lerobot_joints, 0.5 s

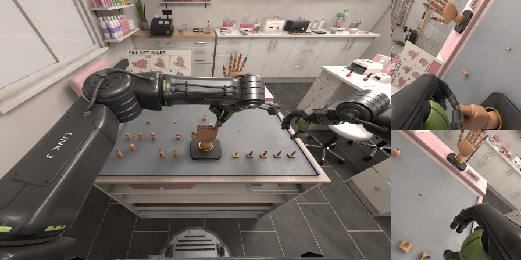R joints 88 84 -83 115 -108 63 -145, 458 -390 159, -1 1 -100, 100 -1 -1, 38, tips 15 20 125, 24 73 126, 7 73 125, -10 41 66, -21 39 60. L joints 102 -7 -93 81 63 -98 74, 486 -95 194, 3 33 -94, -100 9 0, 0, tips 17 -35 106, 19 -52 108, 6 -45 63, -10 -43 56, -22 -42 51. Torso joints 412. Base. Head -1 46. Camera 103 -5 543, 70 -1 -72, -2 -100 0
{"right_j1.pos": 88.1, "right_j2.pos": 84.5, "right_j3.pos": -82.9, "right_j4.pos": 114.8, "right_j5.pos": -107.8, "right_j6.pos": 63.4, "right_j7.pos": -145.3, "right_grip.pos": 39, "right_thumb_x.pos": 15.0, "right_thumb_y.pos": 20.4, "right_thumb_z.pos": 124.5, "right_index_x.pos": 24.1, "right_index_y.pos": 73.1, "right_index_z.pos": 125.6, "right_middle_x.pos": 6.6, "right_middle_y.pos": 73.2, "right_middle_z.pos": 125.1, "right_ring_x.pos": -9.9, "right_ring_y.pos": 40.7, "right_ring_z.pos": 65.7, "right_little_x.pos": -21.5, "right_little_y.pos": 38.8, "right_little_z.pos": 59.8, "left_j1.pos": 102.3, "left_j2.pos": -7.2, "left_j3.pos": -93.4, "left_j4.pos": 81.5, "left_j5.pos": 63.2, "left_j6.pos": -98.2, "left_j7.pos": 74.5, "left_grip.pos": 0, "left_thumb_x.pos": 16.9, "left_thumb_y.pos": -35.3, "left_thumb_z.pos": 106.0, "left_index_x.pos": 19.1, "left_index_y.pos": -51.8, "left_index_z.pos": 107.7, "left_middle_x.pos": 6.5, "left_middle_y.pos": -45.0, "left_middle_z.pos": 62.9, "left_ring_x.pos": -9.9, "left_ring_y.pos": -42.8, "left_ring_z.pos": 56.1, "left_little_x.pos": -22.0, "left_little_y.pos": -41.9, "left_little_z.pos": 50.5, "t1.pos": 412.5, "forward.pos": 0.0, "left.pos": 0.0, "turn_left.pos": 0.0, "pan.pos": -0.9, "tilt.pos": 45.8}

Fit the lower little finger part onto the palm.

{"right_j1.pos": 88.1, "right_j2.pos": 84.6, "right_j3.pos": -82.8, "right_j4.pos": 114.9, "right_j5.pos": -107.9, "right_j6.pos": 63.5, "right_j7.pos": -145.2, "right_grip.pos": 66, "right_thumb_x.pos": 15.0, "right_thumb_y.pos": 7.4, "right_thumb_z.pos": 124.5, "right_index_x.pos": 24.1, "right_index_y.pos": 86.1, "right_index_z.pos": 125.6, "right_middle_x.pos": 6.6, "right_middle_y.pos": 86.2, "right_middle_z.pos": 125.1, "right_ring_x.pos": -9.9, "right_ring_y.pos": 40.7, "right_ring_z.pos": 65.2, "right_little_x.pos": -21.2, "right_little_y.pos": 38.9, "right_little_z.pos": 59.9, "left_j1.pos": 102.4, "left_j2.pos": -7.2, "left_j3.pos": -93.4, "left_j4.pos": 81.4, "left_j5.pos": 63.4, "left_j6.pos": -98.3, "left_j7.pos": 74.3, "left_grip.pos": 2, "left_thumb_x.pos": 17.2, "left_thumb_y.pos": -31.3, "left_thumb_z.pos": 105.9, "left_index_x.pos": 19.1, "left_index_y.pos": -54.9, "left_index_z.pos": 108.0, "left_middle_x.pos": 6.5, "left_middle_y.pos": -44.6, "left_middle_z.pos": 63.6, "left_ring_x.pos": -10.0, "left_ring_y.pos": -43.0, "left_ring_z.pos": 56.1, "left_little_x.pos": -21.5, "left_little_y.pos": -41.5, "left_little_z.pos": 50.8, "t1.pos": 412.5, "forward.pos": 0.1, "left.pos": -0.1, "turn_left.pos": 0.0, "pan.pos": -1.1, "tilt.pos": 45.8}
